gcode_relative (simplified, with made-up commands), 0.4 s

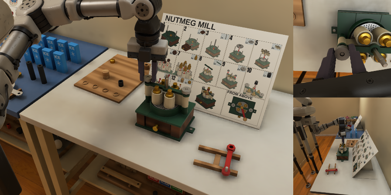R 600 -294 158, 0 0 -100, 11 -99 0, 26. Base. Camera -114 -543 645, 75 27 -60, 33 -95 -1

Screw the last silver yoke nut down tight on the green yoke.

G91 G1 X-0.7 Y0.3 Z-0.1 A0.0 B0.0 C-45.3 S0.0
